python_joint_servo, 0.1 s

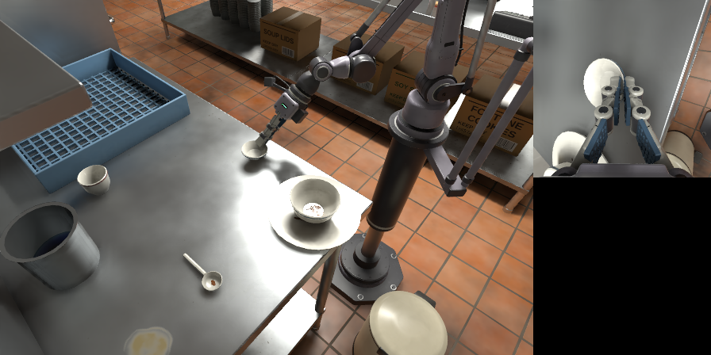R joints -4 10 147 11 51 -140, 460 70 46, 62 19 -76, -45 -71 -54, 3. Camera 459 767 655, -1 -67 -74, -100 3 -2
arm.servo_j([-0.075, 0.180, 2.558, 0.192, 0.890, -2.441])
arm.gripper.move(0.003)

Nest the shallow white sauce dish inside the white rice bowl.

arm.servo_j([-0.086, 0.060, 2.413, 0.277, 0.916, -2.578])
arm.gripper.move(0.000)
